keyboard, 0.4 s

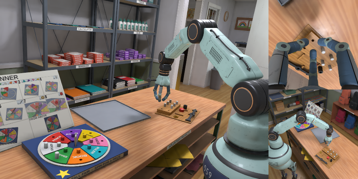R 201 410 1289, -1 100 0, 27 1 96, 24, tips 0 -20 147, 18 10 147, -17 10 147. Base. Camera 502, 3 27 96, 100 -10 0

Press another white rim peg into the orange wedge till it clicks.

> d36 f16 w40
